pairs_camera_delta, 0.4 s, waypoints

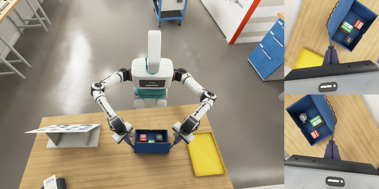R -93 326 947, 18 66 73, -65 64 -42, 2. L 229 324 938, -14 66 74, -64 -63 44, 2. Base. Camera 1960, -2 -54 -84

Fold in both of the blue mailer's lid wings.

R: position x=+19 y=-15 z=+12 rotation rx=-1.6 ry=+13.4 rz=+19.2 grip=-1 | L: position x=-19 y=-14 z=+13 rotation rx=-2.7 ry=-13.3 rz=-18.7 grip=-2 | base forward=+0 left=+0 turn_left=+0.0
